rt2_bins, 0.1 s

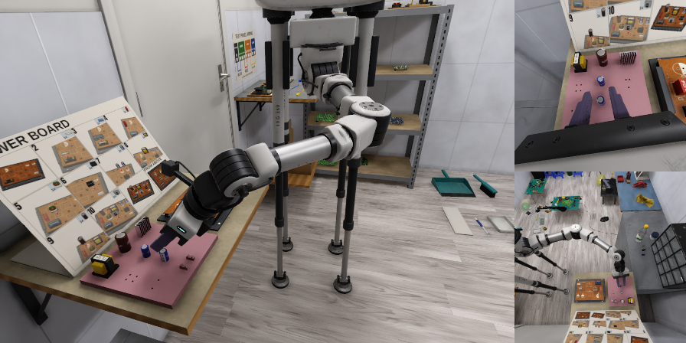R 841 -327 56, -1 -73 -69, -100 1 0, 32. Base. Camera 1258 -48 437, -87 -16 -47, -15 99 -6

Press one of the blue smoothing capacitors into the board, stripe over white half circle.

0 129 128 127 128 128 126 181 128 128 128
